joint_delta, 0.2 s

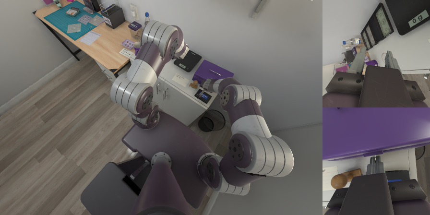R joints -31 27 62 56 -73 13 96, 541 44 39, 55 8 -83, 7 -100 -5, 3. L joints 9 -4 63 79 -101 25 33, 538 358 206, 59 51 -63, -48 -41 -78, 50. Torso joints 694. Camera -14 36 743, 28 22 -93, 62 -78 0

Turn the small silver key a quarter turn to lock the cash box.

R506496510493499485509515
